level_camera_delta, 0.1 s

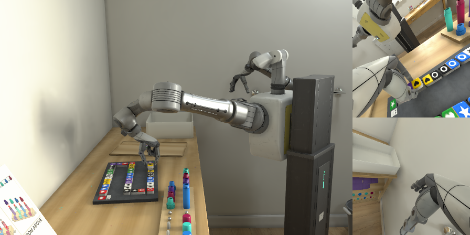R 402 288 2189, 0 100 0, -72 0 70, 104, tips 9 -10 133, 25 112 135, 7 113 135, -11 113 131. L -127 505 1441, 0 100 0, -100 0 -6, 10, tips 15 -32 134, 16 -68 135, 7 -48 68, -11 -47 60. Base. Camera 1349, 0 20 98, 100 2 0

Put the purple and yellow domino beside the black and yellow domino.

R500500500 L500500500500500500490t500485496i502515495m500500500r500500500 B500500500
